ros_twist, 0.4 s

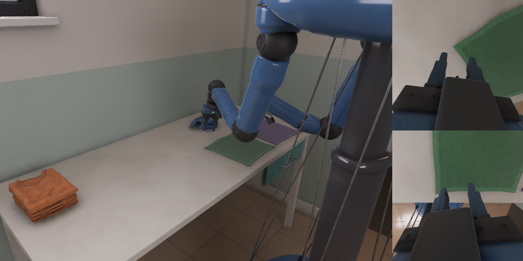R 399 63 918, 18 -1 -98, 63 -76 13, 37. L 565 191 918, 19 5 -98, -24 -97 -10, 39. Base. Camera -636 770 1484, 84 -36 -40, -38 -92 2

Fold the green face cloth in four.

right_twist: {linear: {x: -0.046, y: 0.018, z: -0.061}, angular: {x: 0.04, y: 0.17, z: -0.22}}
right_gripper: {position: 0.034}
left_twist: {linear: {x: -0.006, y: -0.003, z: -0.059}, angular: {x: -0.11, y: 0.16, z: 0.67}}
left_gripper: {position: 0.036}
cmd_vel: {linear: {x: 0.000, y: 0.000}, angular: {z: 0.000}}
